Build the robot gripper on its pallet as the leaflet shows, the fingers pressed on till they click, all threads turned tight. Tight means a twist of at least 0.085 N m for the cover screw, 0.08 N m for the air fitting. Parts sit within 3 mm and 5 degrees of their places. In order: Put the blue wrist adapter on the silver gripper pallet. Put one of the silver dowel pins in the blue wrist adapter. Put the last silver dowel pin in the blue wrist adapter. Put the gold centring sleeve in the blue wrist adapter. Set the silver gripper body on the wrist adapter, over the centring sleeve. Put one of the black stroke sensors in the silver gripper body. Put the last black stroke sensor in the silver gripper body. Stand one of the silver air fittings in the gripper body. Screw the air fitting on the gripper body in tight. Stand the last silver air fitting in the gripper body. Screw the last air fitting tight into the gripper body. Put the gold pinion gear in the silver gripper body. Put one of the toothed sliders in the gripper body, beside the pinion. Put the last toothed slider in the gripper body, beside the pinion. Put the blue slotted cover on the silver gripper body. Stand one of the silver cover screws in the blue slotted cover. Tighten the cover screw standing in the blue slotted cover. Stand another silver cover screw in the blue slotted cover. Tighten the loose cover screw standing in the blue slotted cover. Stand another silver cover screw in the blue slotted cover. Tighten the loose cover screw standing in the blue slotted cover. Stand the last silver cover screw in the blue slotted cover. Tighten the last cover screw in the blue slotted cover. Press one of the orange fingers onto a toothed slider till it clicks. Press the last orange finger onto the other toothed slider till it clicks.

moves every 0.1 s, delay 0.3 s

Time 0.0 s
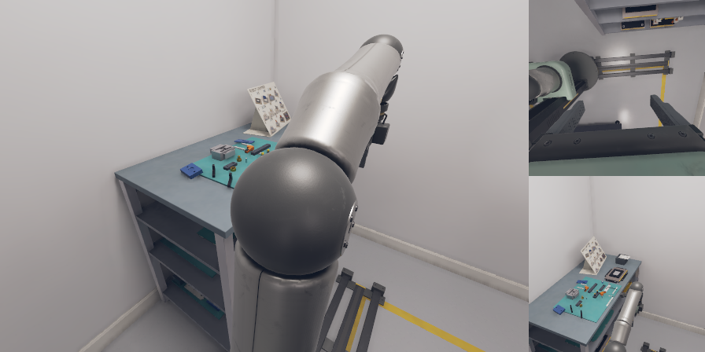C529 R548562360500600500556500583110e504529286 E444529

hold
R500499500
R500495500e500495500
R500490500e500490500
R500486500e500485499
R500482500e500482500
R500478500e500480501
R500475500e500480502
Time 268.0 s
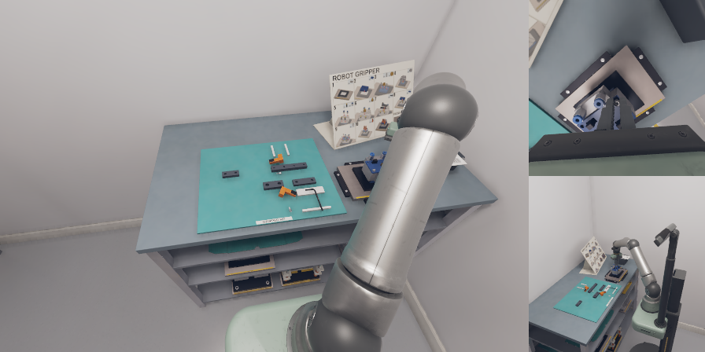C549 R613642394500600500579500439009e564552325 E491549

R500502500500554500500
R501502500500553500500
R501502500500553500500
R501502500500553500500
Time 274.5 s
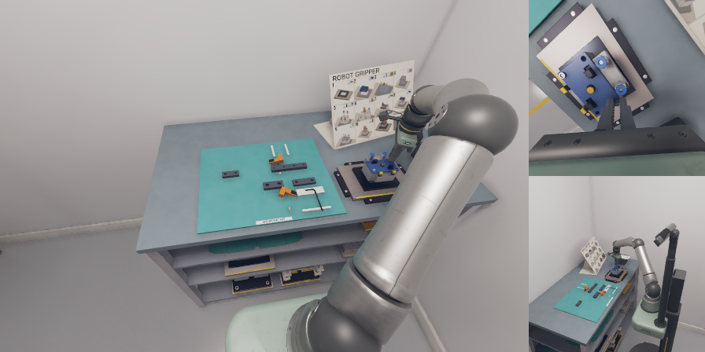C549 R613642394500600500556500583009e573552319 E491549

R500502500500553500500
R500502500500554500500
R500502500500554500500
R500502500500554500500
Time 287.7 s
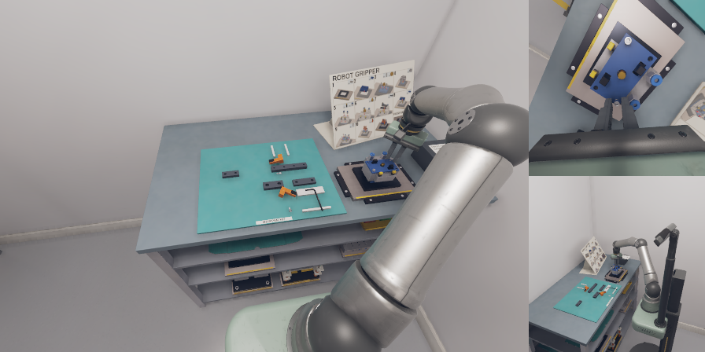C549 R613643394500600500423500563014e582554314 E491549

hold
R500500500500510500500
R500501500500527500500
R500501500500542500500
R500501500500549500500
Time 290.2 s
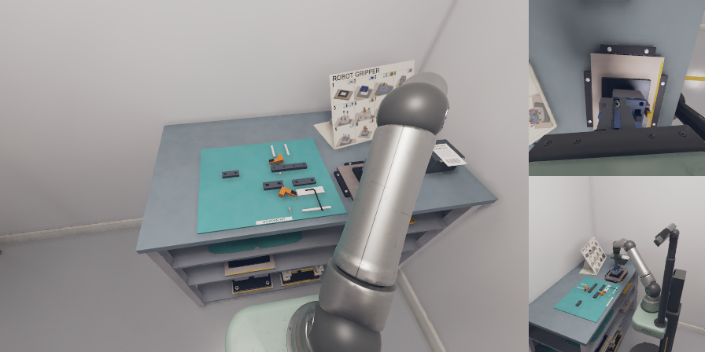C549 R613643394500600500509500400009e556554330 E491549

R500502500500553500500
R500502500500554500500
R500502499500551500500
R500502499500546500500
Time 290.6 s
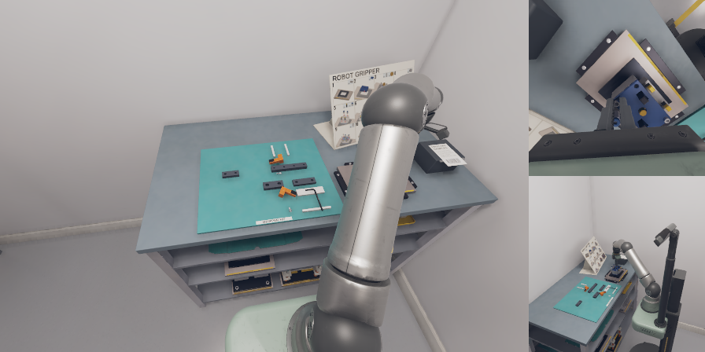C549 R613643394500600500434500425009e552556333 E491549

R500502500499534500500
R500502500499516500500
hold
R500502499500500500500
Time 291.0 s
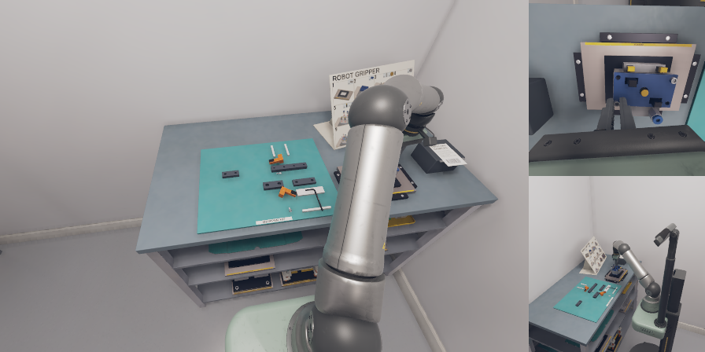C549 R613643394500600500400500493009e548559336 E491549

hold
hold
R500502500500499500510
R500502500500499500506
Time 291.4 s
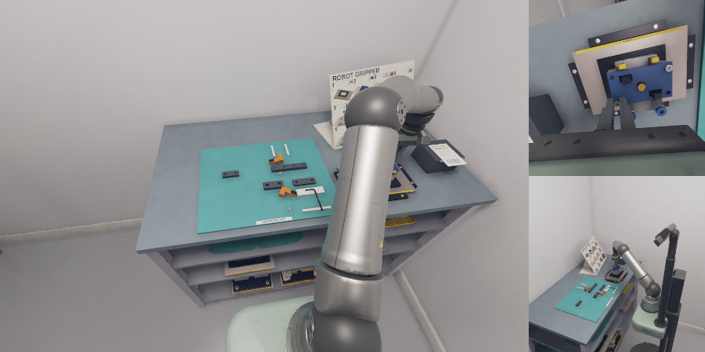C549 R613643394500600500400500497009e548559336 E491549

hold
hold
R500498499500496500500
R500494500500490500500
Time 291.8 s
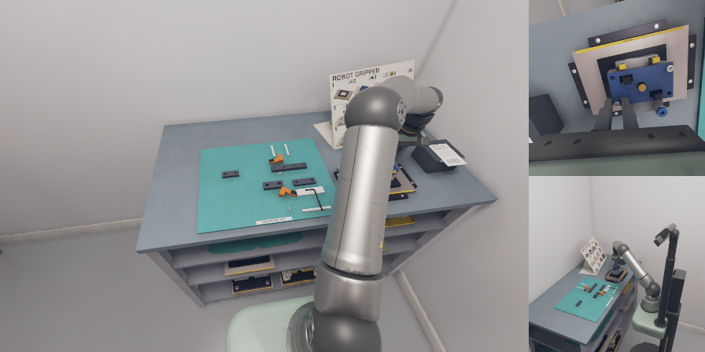C549 R613644394500600500400500497015e548559336 E491549

R500491500500479500500
R500490500500466500500
R500492500500456500500
R500496500499450500500
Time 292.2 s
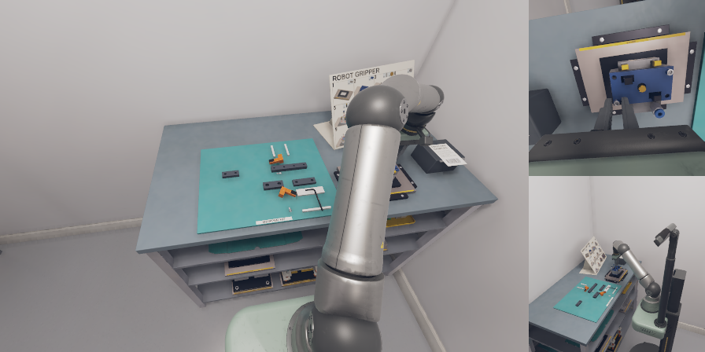C549 R613641394500600500404500473015e549557335 E491549

R500498500499448500500
R500499500500447500500
R500500500500446500500
R500500500500446500500
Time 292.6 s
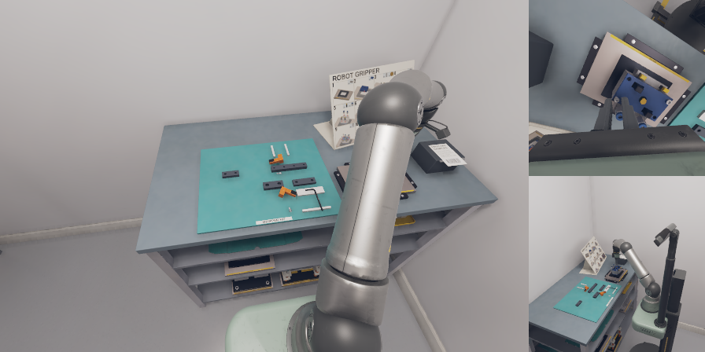C549 R613639394500600500449500414015e553554331 E491549

R500500500500447501500
R500500500500447501500
R500500500500446500500
R500499500500446500500
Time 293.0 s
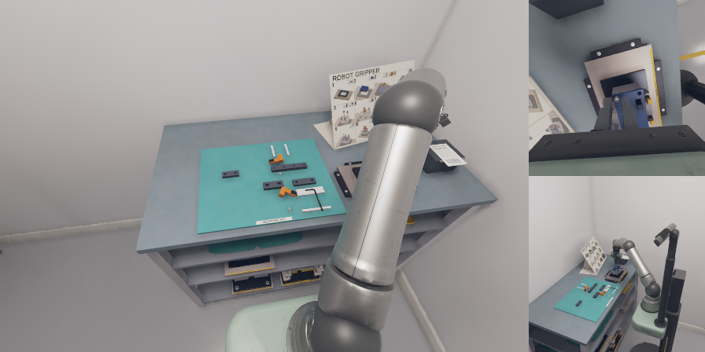C549 R613639394500600500528500404015e558552328 E491549

R500500500500446500500
R501500500500446500500
R500500500500447500500
R500500500500447500500
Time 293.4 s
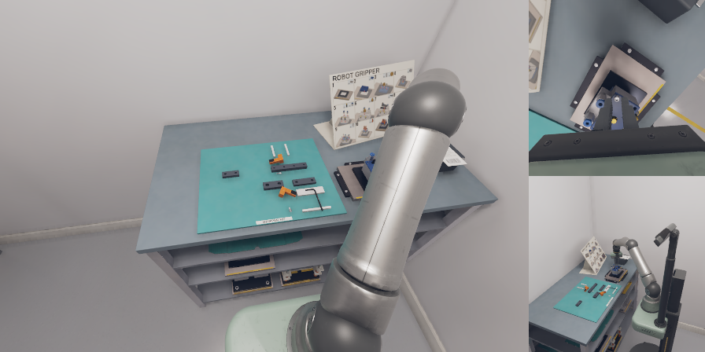C549 R613639394500600500585500447015e562551324 E491549

R500500500500447500500
R500500500500446500500
R500500500500446500500
R500500500500447500500
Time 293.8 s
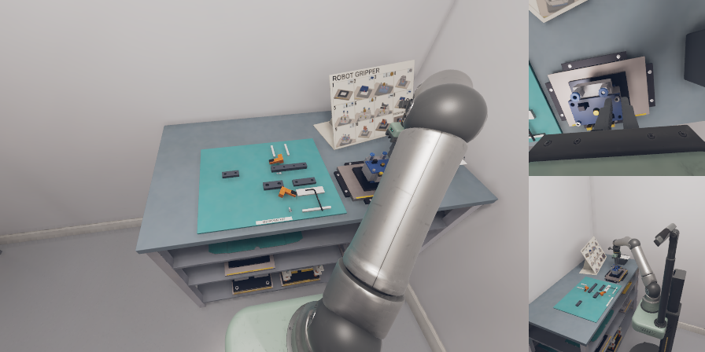C549 R613639394500600500597500526015e568550321 E491549

R500500500500446500500
R500500500500446500500
R500500500500447500500
R500500500500447500500
